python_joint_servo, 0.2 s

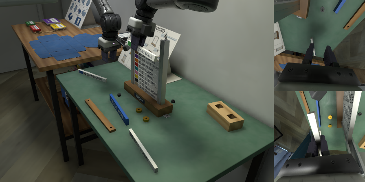R joints 72 24 -100 105 85 -80 -5, 388 -47 1019, -27 0 -96, 96 -7 -27, 11. L joints 73 30 -124 109 60 -67 12, 365 164 906, -3 17 -99, -99 -17 0, 32. Torso joints 522. Camera -94 -813 1337, 46 73 -50, 85 -53 1
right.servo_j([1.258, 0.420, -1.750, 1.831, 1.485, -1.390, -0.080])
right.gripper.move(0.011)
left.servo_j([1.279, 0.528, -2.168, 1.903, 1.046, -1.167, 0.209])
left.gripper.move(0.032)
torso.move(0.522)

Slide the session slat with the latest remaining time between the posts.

right.servo_j([1.306, 0.298, -1.692, 1.680, 1.608, -1.462, -0.149])
right.gripper.move(0.000)
left.servo_j([1.216, 0.639, -2.167, 1.868, 0.998, -1.172, 0.158])
